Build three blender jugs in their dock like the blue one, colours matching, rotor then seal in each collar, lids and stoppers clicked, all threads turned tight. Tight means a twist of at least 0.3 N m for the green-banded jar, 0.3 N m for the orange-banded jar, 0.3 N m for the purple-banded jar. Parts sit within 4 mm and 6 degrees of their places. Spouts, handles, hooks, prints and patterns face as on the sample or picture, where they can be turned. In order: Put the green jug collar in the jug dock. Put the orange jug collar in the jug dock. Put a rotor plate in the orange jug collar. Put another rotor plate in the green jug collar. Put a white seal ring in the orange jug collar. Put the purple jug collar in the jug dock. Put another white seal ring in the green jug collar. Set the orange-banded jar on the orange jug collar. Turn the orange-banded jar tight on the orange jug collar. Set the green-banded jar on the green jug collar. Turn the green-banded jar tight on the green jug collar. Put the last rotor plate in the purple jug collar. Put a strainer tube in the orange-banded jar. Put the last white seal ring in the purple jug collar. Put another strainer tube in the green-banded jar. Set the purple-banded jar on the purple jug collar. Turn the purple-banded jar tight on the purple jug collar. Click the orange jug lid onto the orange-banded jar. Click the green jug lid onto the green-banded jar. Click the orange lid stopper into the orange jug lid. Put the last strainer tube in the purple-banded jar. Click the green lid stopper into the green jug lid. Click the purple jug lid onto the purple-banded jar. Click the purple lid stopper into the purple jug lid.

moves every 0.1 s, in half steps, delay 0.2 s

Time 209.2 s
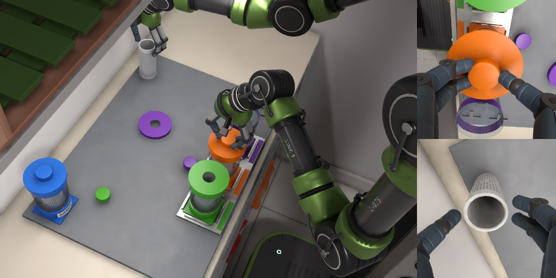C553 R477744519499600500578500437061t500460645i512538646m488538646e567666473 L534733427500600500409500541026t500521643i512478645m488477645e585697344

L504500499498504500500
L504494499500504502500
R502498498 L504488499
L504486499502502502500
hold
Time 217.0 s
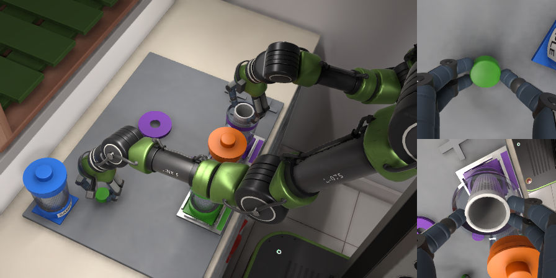C553 R546736453500600500572499431047t500468645i512532646m488532647e643696445 L456768405500600500401500515031t500524646i512477647m488477647e547687364

Rt500494500m500503500 Li500512496
Ri500507500 Li500513496m500514496
Rt500493501i500507501m500503500
R500494500m500504500 L504498499
R489478502t500492501i500508501 L506490499
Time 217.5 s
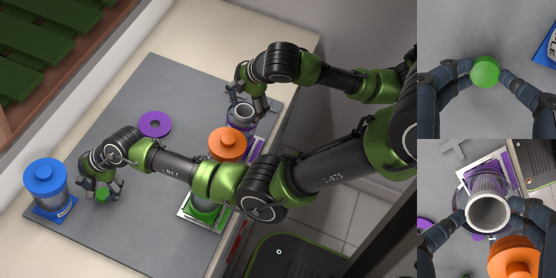C553 R546736453500600499572499431047t500468644i512532646m488532646e643696445 L456768405500600500401500515028t500522645i512477646m488477647e547687364

R475462506i500509501 L514478498
R448456510t500493501i500506501m500502500 L535454497
R426462517t500500501i500498500 L561434496
R408476520t500503500i500495500m500499500 L592410494
R402494521t500504500 L612390493
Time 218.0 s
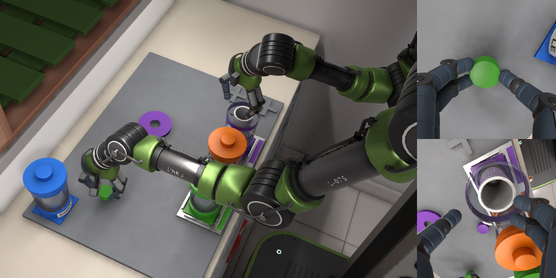C553 R538729455500600500572500431060t500460645i512540647m488536646e634697444 L461762405500600500401500515028t500522645i512477646m488477647e554690361

R400518521 L625374491
R399540523 L629370490
R399568523 L629380490
R399592523 L627394492500500498500
R399614523 L627418492
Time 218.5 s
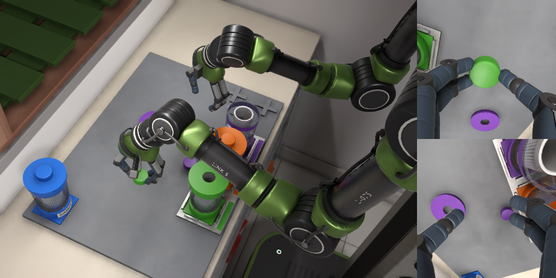C553 R515734460501600500572499431054t500464646i512535647m488535646e612695445 L487736403499600500401499515028t500522645i512477646m488477647e575696351

R399622523 L625442491
R402616521 L625470493
R408600520 L614490494
R429572515 L592506494
R452548511 L566514494
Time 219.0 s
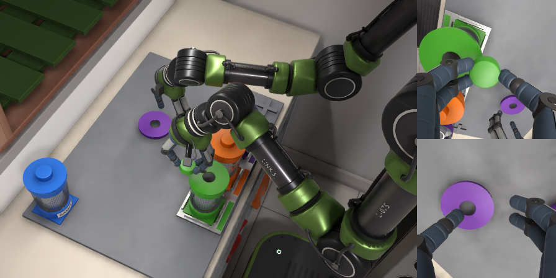C553 R493759465501600500572499430054t500464646i512535647m488535646e590688447 L514724401499600500401499515028t500522645i512477646m488477647e589697339

R477524504 L537512498
hold
hold
L502500500
hold
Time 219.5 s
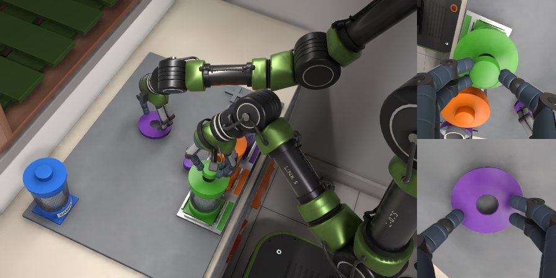C553 R486766467500600500572499430054t500464646i512535647m488535646e581683448 L523726400500600500401500515028t500522645i512477646m488477647e593696334

Rt500496500i500504500m500504500 Lt500481493i500516495m500517494
R500502500t500487500i500512500m500513500 L500504502t500470486i500525490m500526489
R500506498t500479500i500520500m500521500 L501512504t500465481i500530487m500531486
R502506498t500478500i500522500m500523500 L502522502
R502508498502500502500i500516499 L502526500m500531486
R502516500 L502524500
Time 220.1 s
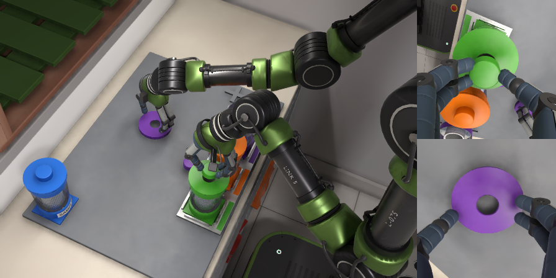C553 R486766467500600500572500431082t500449646i512549648m488549647e580683448 L522727401500600500401500515027t500521644i512478646m488478646e593696334

R502526500 L502518500
R502524500 L502514500
R502518500t500499500 L502514500
L502520500
R502504500 L502526498
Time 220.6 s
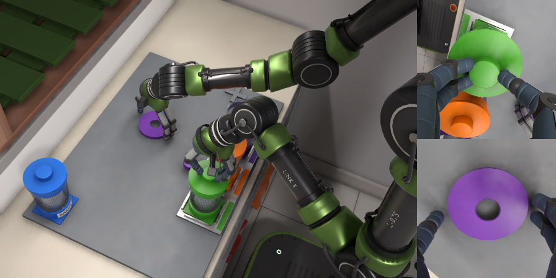C553 R486771467499600500572501430105t500439646i512561647m488561647e579682448 L522732401500600500401500515026t500521644i512478646m488477646e593696333

L502530498t500466481m500530487
R500500500 L502532500
L502532500500502498500
hold
L502522498498504500500
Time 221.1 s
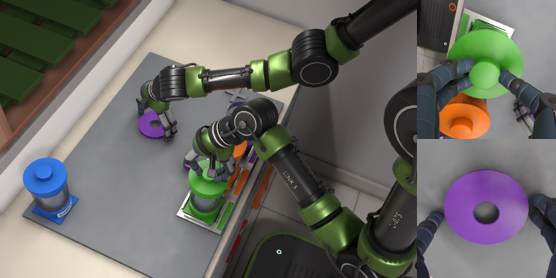C553 R486771466499600501572501430106t500438646i512561646m488561647e578681448 L522733401500600501401499515026t500521643i512478645m488478645e593696333

L504514499498504500500
L504504499498504500500
L504496499500504500500
R500498500500500500500m500499500 L504490499
L504486501
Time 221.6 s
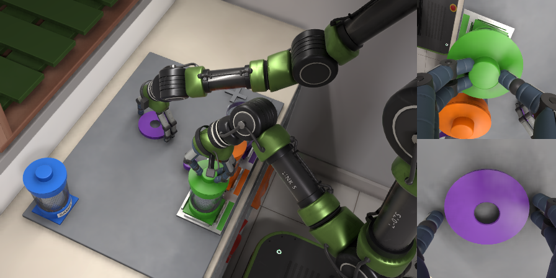C553 R486772467500600500572501431107t500438646i512562646m488562646e578682448 L522732401501600500402501518026t500521643i512478645m488478645e593696333

L502486500500502502500
L502490500
hold
hold
hold
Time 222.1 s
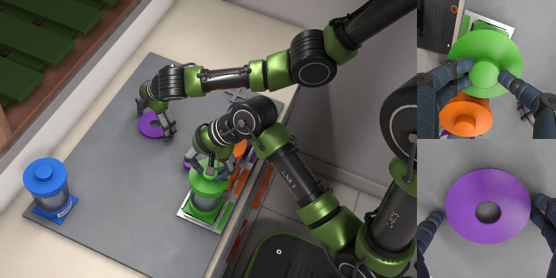C553 R486771467500600500572501431107t500438646i512561646m488561646e578682448 L522731401501600500402501519026t500521643i512478646m488477646e593696333

hold
hold
R504498501
hold
R504500501
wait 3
L502500500500502502500
L502504500500504502500
L502506500
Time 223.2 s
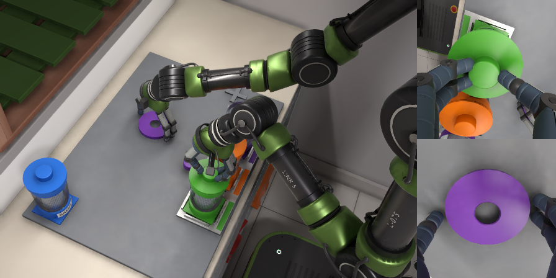C553 R486772467500600500572500431107t500438646i512561646m488561646e578682448 L522731401501600500402501519026t500521643i512478646m488477646e593696333

L502506500
hold
hold
Rm500499501
hold
hold
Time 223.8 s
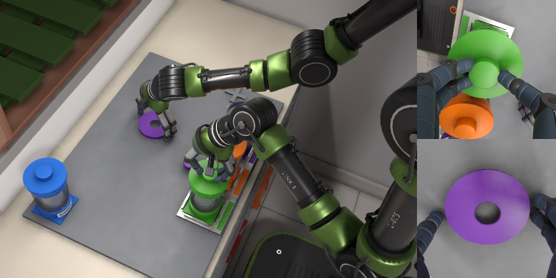C553 R486772467500600500572500431106t500438646i512561646m488561647e578682448 L522732401500600500402500521026t500521643i512478646m488477646e594696333

hold
L502502500
Rm500499500
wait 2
Rt500504500i500494500m500495500 Lt500482493i500516495m500516495
Lt500499500i500501500m500501500
Rt500504500i500494500 Lt500501500i500499500m500499500
Rt500504500i500494500m500495500 Lt500502500i500497500m500497500
Rt500504500i500494500m500494500 Lt500503500i500496500m500496500
Rt500505500i500494501 Lt500505500i500494500m500494500
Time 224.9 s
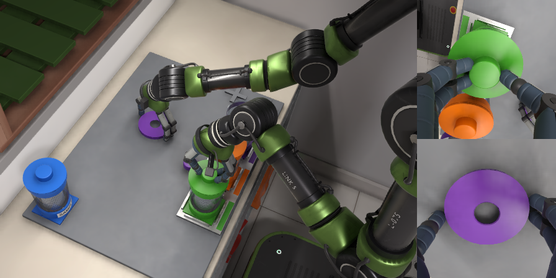C553 R486772467500600500572500431097t500443646i512555646m488558646e578682448 L522732401500600500402500521032t500524644i512476646m488475646e594696333

Rt500499500i500498501m500494501 Lt500507501i500494501
Rt500499500m500494501
Ri500499500m500494500
hold
Rm500499500 L502498500m500499501
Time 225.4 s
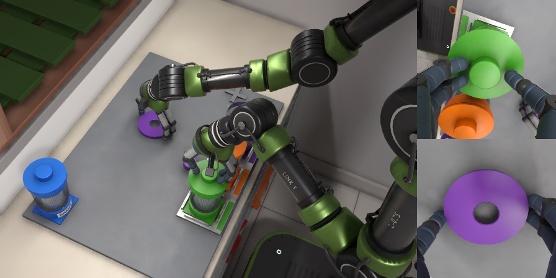C553 R486772467500600500572500431095t500442645i512555646m488553646e578682448 L522732401500600500402500521045t500532645i512469647m488470646e594696333

Rt500507501i500495501m500497501
Rt500514501i500490501m500492501
Rt500518500i500486501m500487501
R504494501m500486501 L500488498
R506484499t500516500i500485500m500484500 L501470494
R521464495 L494456475500496500500
R546438489 L486452445500490500500
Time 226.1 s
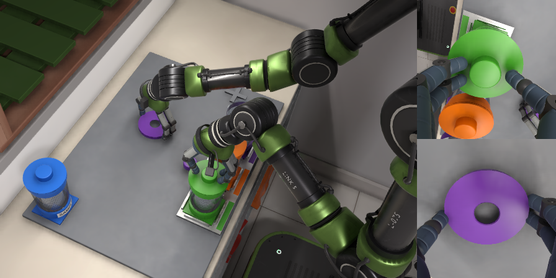C553 R486771467500600500572500431090t500446646i512553647m488553647e579682448 L522731401500600500402500521046t500532645i512469647m488469647e594696333

R574410483m500485500 L478470411500482500500
R596384479 L472498384500478500500
R609368477 L466526369500476500500
R615360476 L464544367500476500500
R615366476 L468546384500478502500
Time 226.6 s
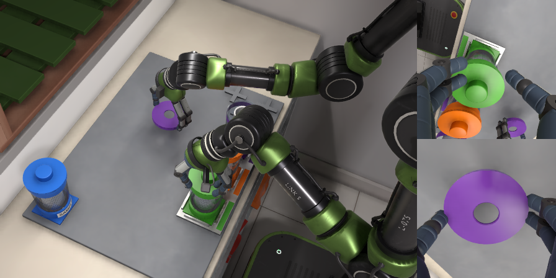C553 R502751463499600501572501431090t500446645i512553646m488553647e601693446 L517726382500600501400500509046t500532645i512469647m488469647e602695332

R615382476 L475538413498484502500
R615408476 L486524447498490502500
R615436476 L494512475
R613468475
R611496477 L502500498
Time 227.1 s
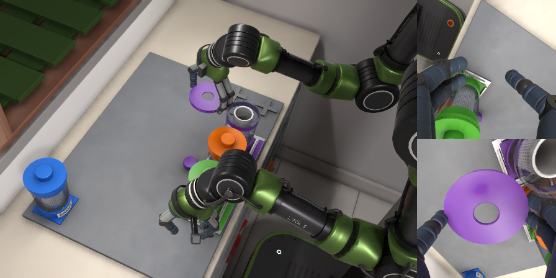C553 R527727458499600501572501431090t500446645i512553646m488553647e623697444 L511734364500600501400500497046t500532645i512469647m488469647e609694335

R594518480
R571530485
R544530491
hold
hold
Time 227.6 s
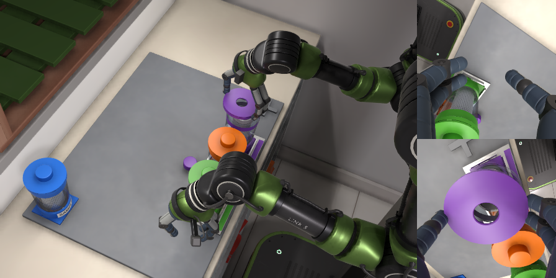C553 R545730454499600501572501431090t500446645i512553646m488553647e642696445 L512734363500600500400500497046t500532645i512469647m488469647e609694335

hold
hold
hold
R502504498498500500500t500528498i500477499m500477499
R503512496t500542493i500466497m500465497
R503520496t500543492i500465496m500464496
